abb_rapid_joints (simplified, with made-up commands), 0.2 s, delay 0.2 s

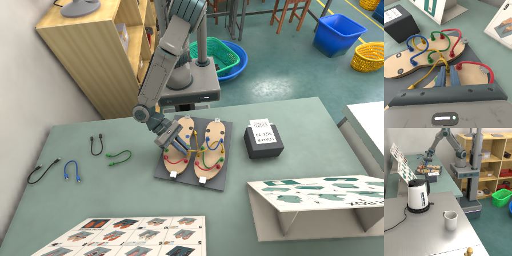R joints -25 37 -51 128 95 71 -144, 530 17 856, 46 60 -66, 79 -61 0, 10. Torso joints 423. Camera 884 64 1516, -57 -2 -82, 8 99 -8
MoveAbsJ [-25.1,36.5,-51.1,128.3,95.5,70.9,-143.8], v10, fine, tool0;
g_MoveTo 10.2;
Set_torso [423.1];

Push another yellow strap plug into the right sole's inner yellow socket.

MoveAbsJ [-24.3,38.2,-50.0,128.2,96.9,71.1,-145.2], v50, fine, tool0;
g_MoveTo 0.4;
